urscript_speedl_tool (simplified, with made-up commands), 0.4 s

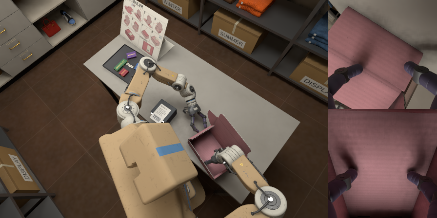R 181 1107 180, -10 98 15, -87 -1 -50, 76, tips 0 -47 146, 0 46 147. L 120 1064 337, 32 45 -83, 65 54 54, 61, tips 0 40 141, 0 -37 140. Base. Camera 1125, -8 91 40, 100 9 0

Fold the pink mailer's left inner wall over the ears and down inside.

right: speedl(in_tool([0.000, 0.000, 0.000, 0.00, 0.00, 0.00]), a=5)
right: rq_move(101)
right: set_thumb([0.000, 0.000, 0.000])
right: set_index([0.000, 0.000, 0.000])
left: speedl(in_tool([-0.028, -0.024, 0.012, -0.18, 0.07, -0.57]), a=5)
left: rq_move(106)
left: set_thumb([0.000, 0.000, 0.000])
left: set_index([0.000, -0.005, 0.000])
set_base([0.000, 0.000, 0.000])
